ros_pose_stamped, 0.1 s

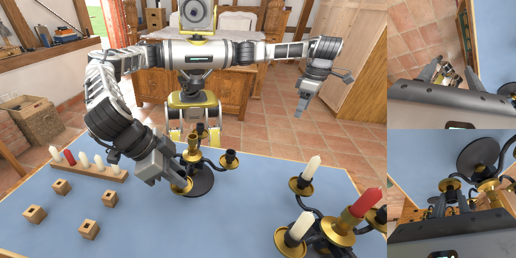R 609 -111 146, -1 57 -82, -100 -1 0, 26. L 370 340 166, 0 0 -100, 66 -75 0, 67. Base. Camera 889 -120 488, -80 10 -59, 12 99 1
right_pose: {position: {x: 0.6087, y: -0.1109, z: 0.1457}, orientation: {x: -0.678, y: 0.672, z: 0.213, w: 0.209}}
right_gripper: {position: 0.0259}
left_pose: {position: {x: 0.3704, y: 0.3404, z: 0.1659}, orientation: {x: -0.937, y: -0.350, z: 0.001, w: 0.001}}
left_gripper: {position: 0.0669}
base: {forward: 0.0000, left: 0.0000, turn_left: 0.000}

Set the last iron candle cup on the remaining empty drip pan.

right_pose: {position: {x: 0.6093, y: -0.1117, z: 0.1447}, orientation: {x: -0.678, y: 0.672, z: 0.213, w: 0.209}}
right_gripper: {position: 0.0419}
left_pose: {position: {x: 0.3704, y: 0.3403, z: 0.1658}, orientation: {x: -0.937, y: -0.350, z: 0.001, w: 0.001}}
base: {forward: 0.0000, left: 0.0001, turn_left: 0.000}
